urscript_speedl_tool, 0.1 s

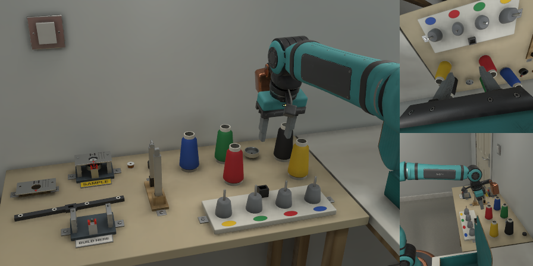R 196 557 1050, -5 98 18, -97 0 -26, 58. Camera 734, 1 47 88, 100 -1 0

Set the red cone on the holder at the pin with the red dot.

speedl(in_tool([-0.146, 0.143, 0.053, 0.04, 0.27, 0.00]), a=5)
rq_move(120)
